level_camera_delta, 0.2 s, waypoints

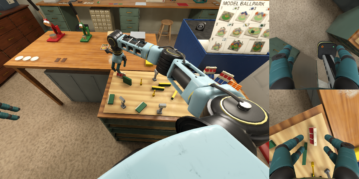R -104 472 553, -4 99 14, 44 -11 89, 53, tips 18 -35 131, 19 35 131, -19 35 131, -19 -35 131. L -478 333 112, 0 100 0, 85 0 53, 112, tips 19 66 131, 19 -66 131, -19 -66 131, -19 66 131. Base. Head -32 53. Camera 580, 0 80 60, 100 0 0

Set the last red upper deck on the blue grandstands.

R497520501502500501501t500500500i500500500m500501500r500500500 L501500500500500500500 B500500500 E500500
